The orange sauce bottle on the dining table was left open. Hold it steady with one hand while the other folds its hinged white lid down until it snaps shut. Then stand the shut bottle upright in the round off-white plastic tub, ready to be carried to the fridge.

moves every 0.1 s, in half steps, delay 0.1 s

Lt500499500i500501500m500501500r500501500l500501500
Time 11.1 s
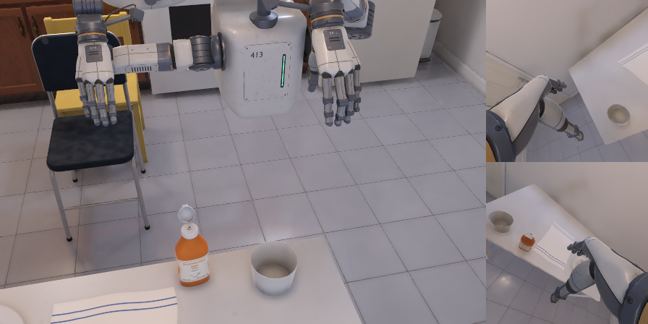C540 R427645470501600500522500402096t515488623i521606624m504606625r487607622l472604602e404649531 L540621437500600500478500598096t515512623i521394624m504394625r487393622l472396602e566610509

R504504498499498498500 L496508500499500503500t500496501i500505501m500505500r500505500l500503502
R511508495497494497500 L489522500499500507500i500506501
R525518487492490497500 L478546500496500517500t500494501i500505501m500505500r500505500
R539530479488482492500 L466574501493500525500t500495501m500501500r500504500l500503502
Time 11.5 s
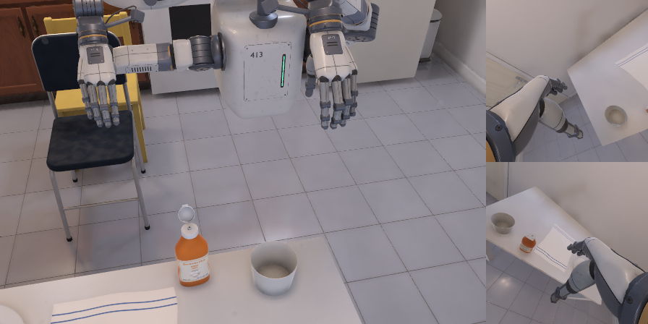C540 R429646469502600498525498403096t515488623i521606624m504606625r487607622l472604602e404650532 L537625437496600499478500598095t515509624i521400625m504398625r488398622l472398604e569611508

R548536475485478491500 L460592502493498531500t500488502i500505501m500502500
R550536475485478489500 L456596503494498533500t500496501i500502500
R550536475485478489500e500528511 L454596504493500531500t500492501i500504500m500503500e548564491
R549538473485476489500e501528508 L454596504493500531500t500505499i500498499m500501500
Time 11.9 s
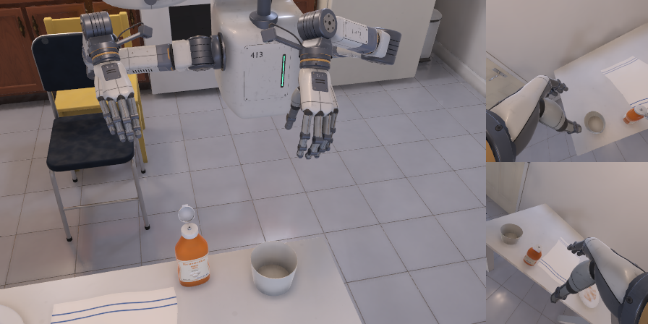C540 R440654464510599489539486409096t515488623i521606624m504606625r487607622l472604602e404654536 L527645438474596493477501597083t515500626i521404626m504400625r488401622l472401605e583624504

R549536473483476490500e502524506 L456596503494500533500
R550538475483478490500 L454598504492500534500
R548538475485478489500 L455596501492498532500
R548538475485476489500 L453596502493498531500
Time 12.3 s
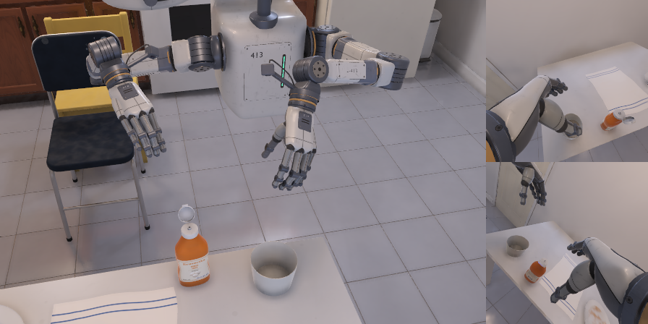C540 R451662458521596480553472420096t515488623i521606624m504606625r487607622l472604602e404659537 L516666438451586488477501597087t515504625i521402625m504401625r488401622l472401605e590640503

R549538473485476489500 L453598502494500533500
R549538473485478491500 L455596501492500534500
R550538475485478491500 L455596501492498532500e492592512
R550538475485476489500 L453596502492498532500e484596518
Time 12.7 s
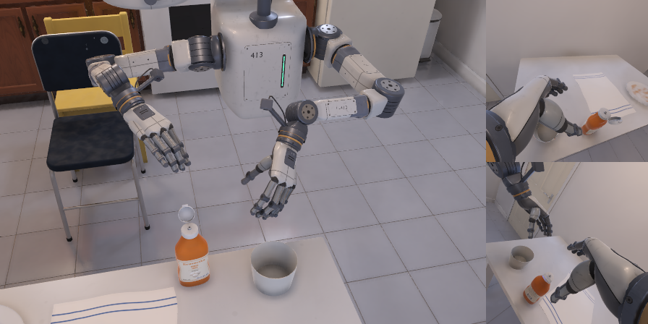C540 R463670452532591474563459434096t515488623i521606624m504606625r487607622l472604602e404659536 L505687438432571483476500597088t515504625i521402625m504401625r488401622l472401605e592659503

R550538475484476487500 L453598502492500532500e476602525
R550536475485476489500 L453598502493500531500e464606534
R541528479485480491500 L463580500494498526500e463588535
R526520485489488494500 L477554501496498517500
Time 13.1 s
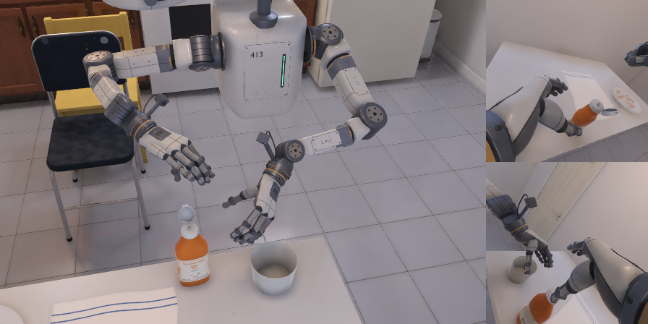C540 R474678446544585471569447451096t515488623i521606624m504606625r487607622l472604602e405655530 L494707439417552480476500597088t515504625i521402625m504401625r488401622l472401605e586681509

R512510493 L487526501497498508500
R506504498 L496510500
hold
R501500502500498500500
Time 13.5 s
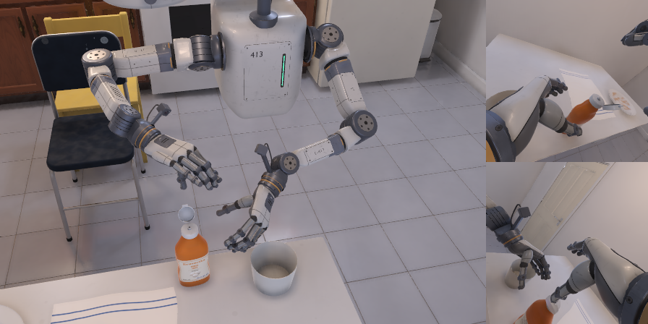C540 R477681445547583469569444455096t515488623i521606624m504606625r487607622l472604602e405652527 L492712439415547478475500597088t515504625i521402625m504401625r488401622l472401605e582690513

hold
hold
L497500499
L488506496
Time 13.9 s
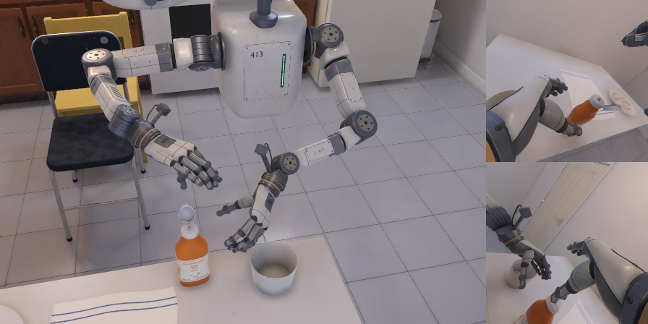C540 R477681445547583470570444455096t515488623i521606624m504606625r487607622l472604602e405652527 L492712439415547478475500597088t515504625i521402625m504401625r488401622l472401605e582690513

L475514493501498502500t500496500i500506500m500505500r500505500l501502501
L461524490
L450530489500496500500i500506500m500505500r500505500l500503501
L443534489500496500500t500497500i500506500m500505500r500505500l500504502
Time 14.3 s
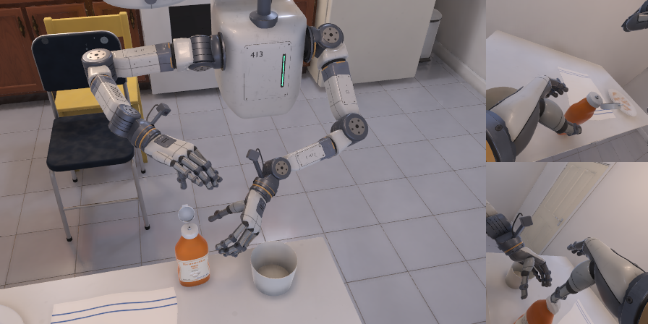C540 R477680445547583470570444455096t515488623i521606624m504606625r487607622l472604602e405652527 L485716437415547477474500597079t515501625i521407625m504405625r488405622l472402606e576692512

L445532488500496500500t500496500i500506500m500505500r500505500e435506495
L454528489500496500500i500506500m500505500r500505500l500506503e448494489
L464520491t500497500i500506500m500505500r500505500l500503501e458492492
L476514495500498500500t500497500i500506500m500505500r500505500l500504501e470494495
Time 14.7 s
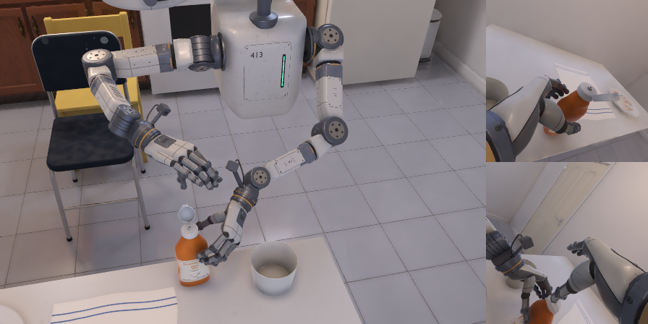C540 R477681445547583470570444455096t515488623i521606624m504606625r487607622l472604602e405652527 L474723435415547475472500596069t515497625i521414625m504411625r488411622l472408608e562693512

L486508497500498500500t500497500i500506500m500505500r500505500l500506501e483494496
Lt500497500i500505500m500505500r500505500l500507501
Lt500497500i500505500m500505500r500505500l500506500
Lt500496500i500499500m500505500r500505500l500504500
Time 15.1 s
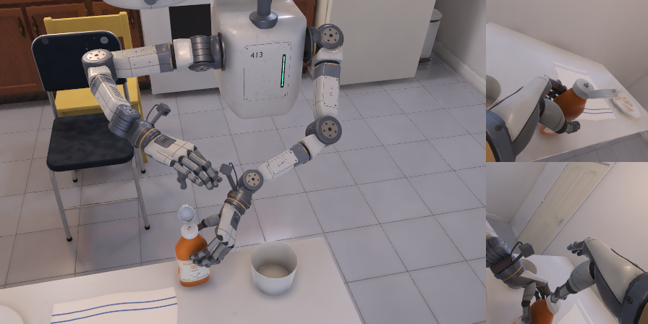C540 R477680445547583470570444455096t515488623i521606624m504606625r487607622l472604602e405652527 L471724434415546474471500596060t515494625i521420625m504417625r488417622l472415609e557692511

Li500499500m500505500r500505500l500504500
Lt500496500m500505500r500505500l500505500
Lt500496500m499500500r500505500l500505500
Lt500496500m500499500r500505500l500504500
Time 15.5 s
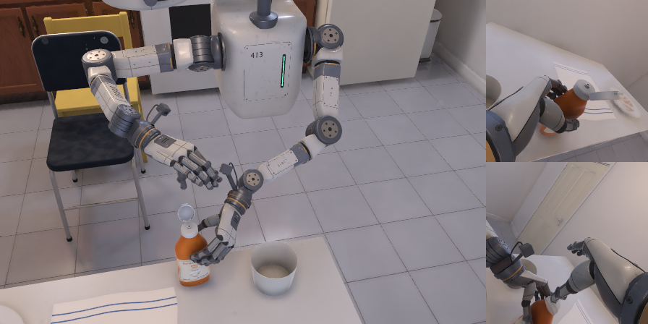C540 R477680445547583470570444455096t515488623i521606624m504606625r487607622l472604602e405652527 L471724434415546474471500596054t515490625i521419625m504422625r488423622l472421609e557692511

Lt500495500r499500500l500505500
Lt500495500r500499500l500505500
Lt500495500l500505500
Lt500495500l500505500
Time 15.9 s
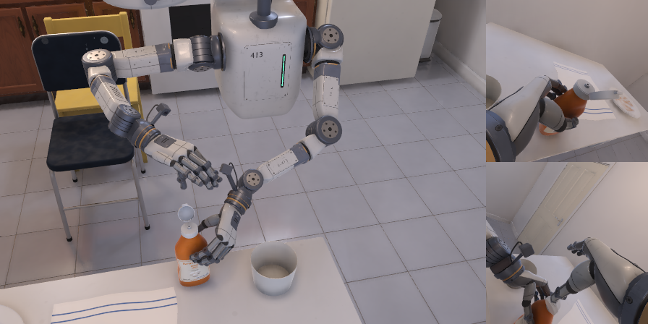C540 R477680445547583470570444455096t515488623i521606624m504606625r487607622l472604602e405652527 L471724434415547474471500596050t515485625i521419625m504420625r487422622l472427609e557692511

Lt500494499i500503500m500502499l500496500
Lt501482497i500510500m500506499r500503499
Lt502471492i500516498m500509498r500505499
Lt502468491i499517497m500510498
Lt502467490i499518497m500512498l501502500
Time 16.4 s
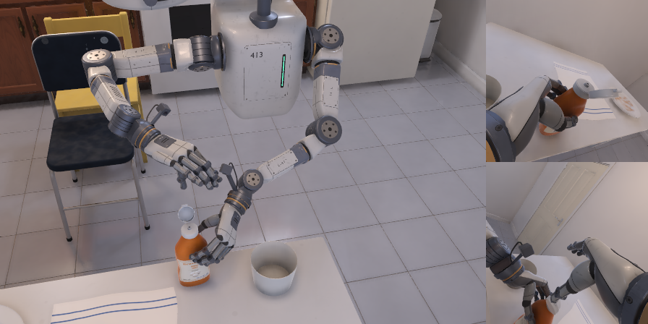C540 R477680445547583470570444455096t515488623i521606624m504606625r487607622l472604602e405652527 L471724434415547474471500596045t516481624i521421626m504421625r487422622l472424609e557692511

Lr501505499
hold
Re500512500 Ll500501500e501500502
hold
Re503518501
R500502500
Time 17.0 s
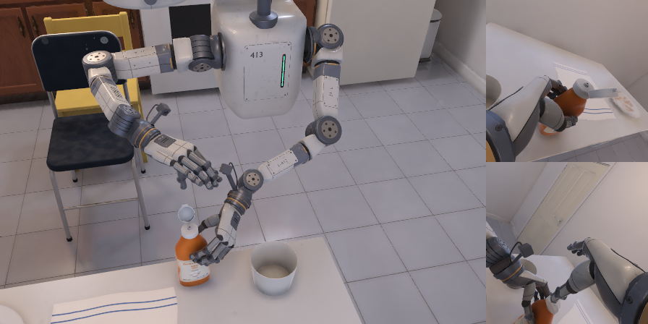C540 R477680445547583470570444455096t515488623i521606624m504606625r487607622l472604602e405654527 L471724434415546474471500596045t515481624i521422626m504421626r488422621l473426609e557692511

Re501518502
Re503528501
R499500498e504534500
R497506499500502500500e505532502
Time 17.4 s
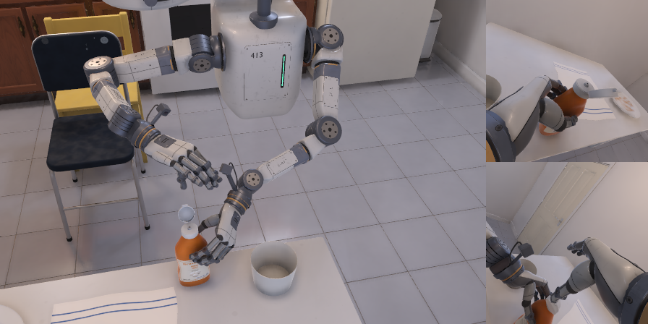C540 R477680445547583470570444455096t515488623i521606624m504606625r487607622l472604602e406658527 L471724434415546474471500596045t515481624i521421626m504421626r488422621l473426609e557693511

R496516502e504528505
R497526503e504524505
R495538504
R495542498
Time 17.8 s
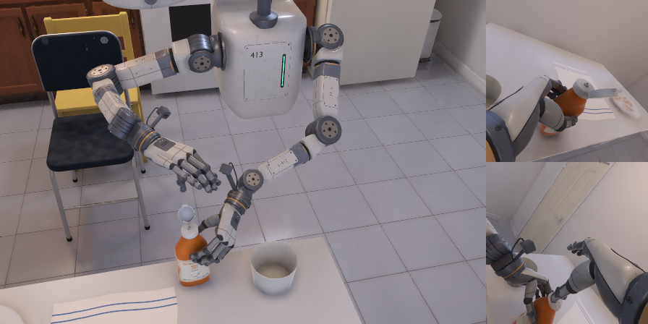C540 R476684445547583469570444455096t515488623i521606624m504606625r487607622l472604602e407665528 L471724434415546474471500596045t515481624i521421626m504421626r488422621l473426609e557692511

R498538490
R503522477
R510506466
R511494459500500500500
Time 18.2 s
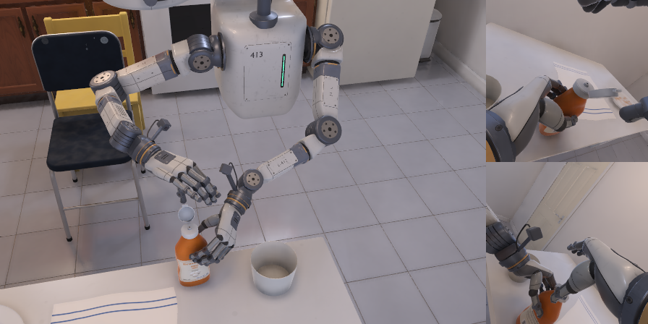C540 R476691443547583470569444455096t515488623i521606624m504606625r487607622l472604602e408669526 L471724434415547474471500596045t515481624i521421626m504421626r488422621l473426609e557692511

R512492456
R512496456
R514500455
R511506465
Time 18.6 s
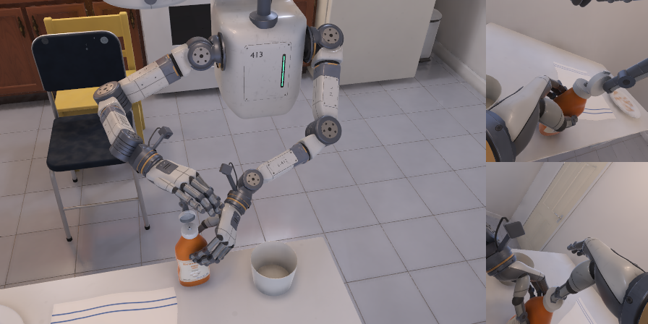C540 R478690434547583470570444455096t515488623i521606624m504606625r487607622l472604602e413673517 L471724434415547474471500596045t515481624i521421626m504421626r488422621l473426609e557692511

R507516480
R503520492
R501516497
hold
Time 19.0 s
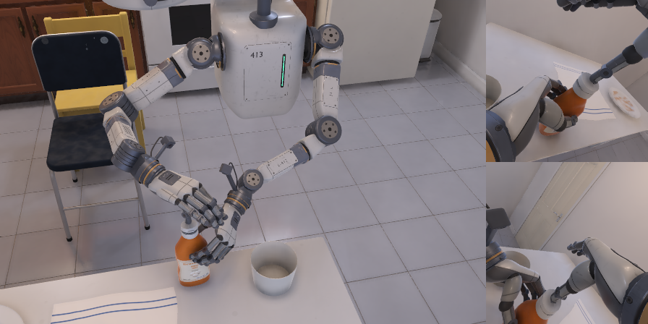C540 R480693428547583470570444455096t515488623i521606624m504606625r487607622l472604602e417677513 L471724434415547474471500596045t515481624i521421626m504421626r488422621l473426609e557692511

R498506501
hold
hold
R500490500
R497474499 L500498500
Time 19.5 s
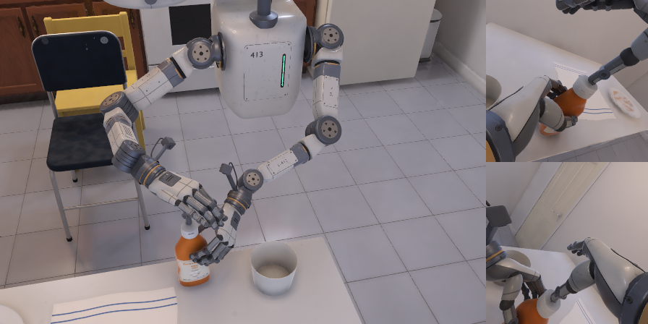C540 R480694428547583470570444455096t515489623i521606624m504606625r487607622l472604602e417677513 L471724434415546474471500596045t515481624i521421626m504421626r488422621l473426609e557692511

R477456497 L500488500
R454452498 L500474500e513480484
R436456498 L504448500e527464471
R429466497 L515430500e540458470
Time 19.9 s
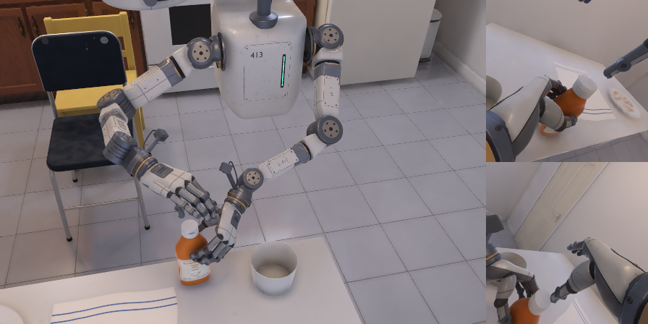C540 R475686428547583469570444455096t515488623i521606624m504606625r487607622l472604602e415673513 L472722434415547474471500596045t515481624i521421626m503421626r488422621l473426609e559691510

R445480497 L539426501500504500500e559464480
R467488499 L560430499500506500500
R485494500 L570432497
L566436498501506502500t504468490i500519496m501512497r499505500l500501500
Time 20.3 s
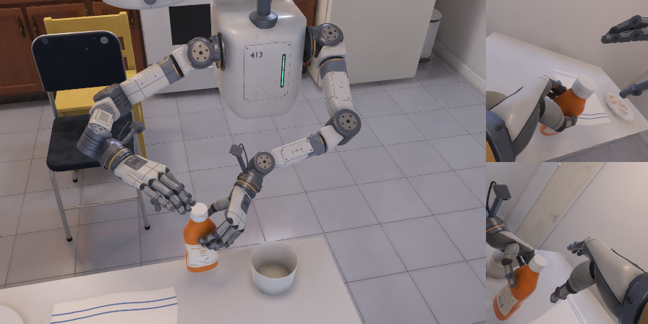C540 R463681427547583469570444455096t515488623i521606624m504606625r487607622l472604602e414670513 L480708434415547476472499596045t515481624i520421626m503421626r488422621l473426609e571683505

L549452499
L532468500
L513484501
hold
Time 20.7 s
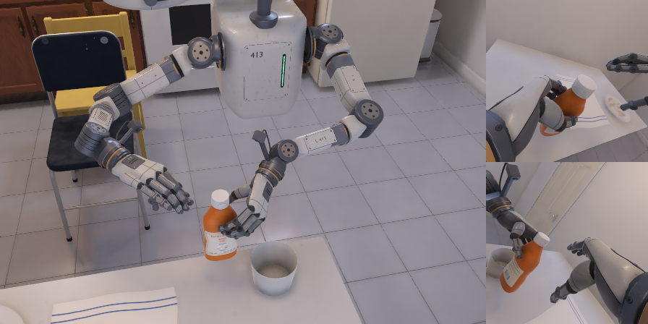C540 R463680427547583469570444455096t515488623i521606624m504606625r487607622l472604602e414670513 L490698434414547478475499597044t515481624i520422625m504422626r486423622l473427609e582676505

hold
L513496499e511492500
L526498500498500501500e521490504
L548500500497500499500
